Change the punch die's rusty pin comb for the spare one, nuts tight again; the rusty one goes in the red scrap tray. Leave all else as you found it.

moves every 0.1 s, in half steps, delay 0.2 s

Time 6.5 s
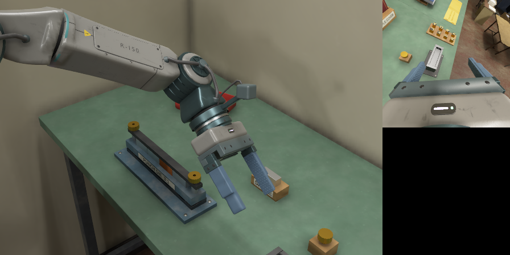C535 R522631390547562438449462423110e424558388

hold
R500502503
R498512516504496504500
R494526537508488509500
R489540561515480513500e507498493
R482554587522472517500e510498490
R473562607527466522500e511498489
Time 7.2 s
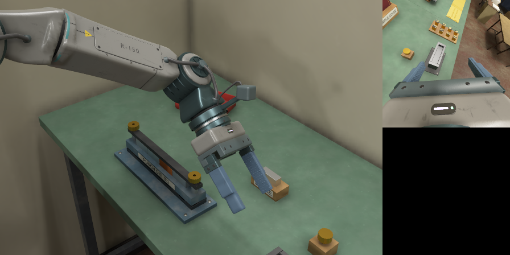C535 R521634395548566443455463419110e425558388

R459564627531462523500e511498489
R448558641535458524500e510498487
R435546651539456523500e509496486
R423532653539456520500e509496483
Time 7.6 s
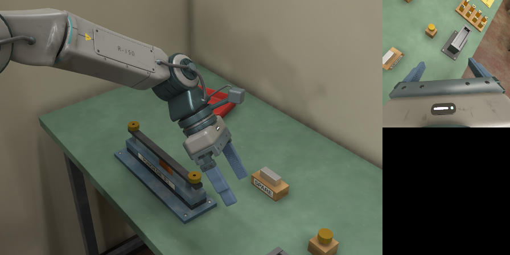C535 R514647419548583470482476405110e427558386

R416518646539458517500e509494483
R414506635539462515500e506494483
R417494621538466513500e503496486
R425486601532472510500e503496486
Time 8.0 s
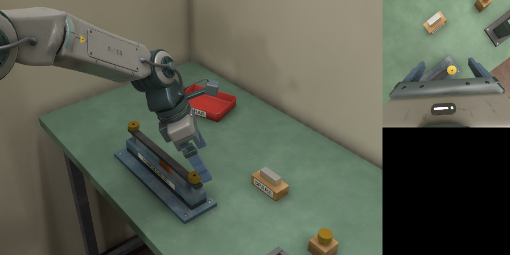C535 R498653450539592508515502401110e429557384

R438482580527478507500e503496489
R454484556520484506500e502498490
R471488534511490503500e500500494
R487494515506496500500
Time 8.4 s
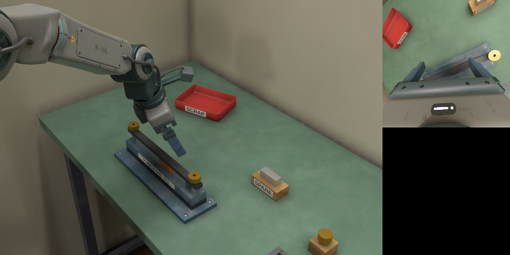C535 R483650470529589534532524408110e429556382

hold
hold
hold
hold
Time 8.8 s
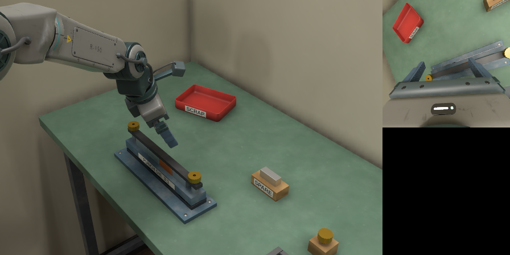C535 R481649473528588538534528410110e429556381

R500498497504518510460
R499496499508538520460
R497494500512564530460
R494496503514584537465
